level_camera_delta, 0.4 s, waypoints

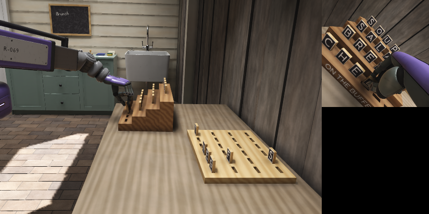R -139 307 1082, 27 96 -7, 95 -25 16, 4, tips 14 37 122, 21 57 121, 4 55 124, -9 31 78, -18 32 70. Base. Camera 382, 1 29 96, 100 -3 0

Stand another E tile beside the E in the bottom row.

R500502502503501507496t499508497i500497499m500495498r500500499l500500501 B500500500
